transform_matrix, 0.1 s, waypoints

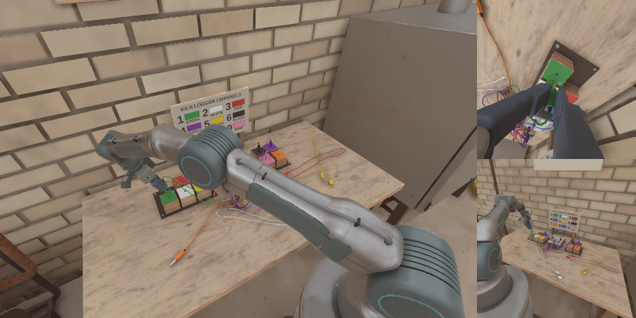R 719 268 140, 7 -36 -93, 99 17 1, 11. Base. Camera 45 324 760, 66 -40 -64, -54 -84 -3
matrix: -0.154 0.986 0.071 0.719 0.917 0.169 -0.361 0.268 -0.368 0.010 -0.930 0.140; gripper: 0.011
base: 0.000 0.000 0.000

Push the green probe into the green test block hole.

matrix: -0.207 0.978 0.022 0.710 0.938 0.205 -0.280 0.272 -0.278 -0.037 -0.960 0.146; gripper: 0.000
base: 0.001 -0.001 0.000
